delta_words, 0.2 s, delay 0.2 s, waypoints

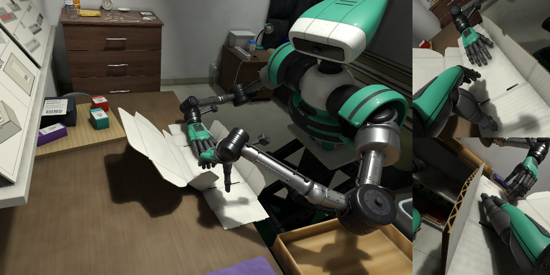R 73 686 875, 18 93 -31, 32 -35 -88, 30, tips 56 104 74, 27 144 97, 4 153 102, -18 145 98, -39 123 85. L 106 590 666, 11 99 -1, 39 -5 -92, 96, tips 15 12 123, 21 -106 124, 4 -107 125, -13 -107 121, -28 -103 103. Base. Camera 1402, 6 56 83, 99 -11 0

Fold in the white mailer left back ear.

R left 1 down 7 away 2 tipaway 2 close 3t500500500i500500500m500493507r498493508 L left 29 up 9 near 19 tipaway 1 cw 4 tipright 16t500500500m500500500r500500500l500498500 B500500500
